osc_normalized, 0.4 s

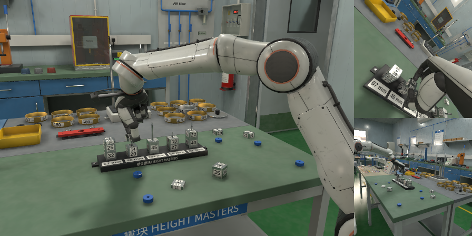R 690 313 859, 1 -19 -98, 100 -1 1, 16, tips 25 39 155, 25 90 156, 9 64 90, -14 61 80, -31 59 73. Base. Camera -243 532 1219, 89 -36 -29, -38 -93 1

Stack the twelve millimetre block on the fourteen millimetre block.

[0.002, 0.000, -0.026, -0.002, 0.014, 0.041, 0.99, 0.002, 0.032, -0.016, 0.006, -0.032, -0.019, 0.000, 0.000, -0.006, -0.006, -0.001, -0.007, 0.000, 0.000, 0.000, 0.000, 0.000, 0.000]
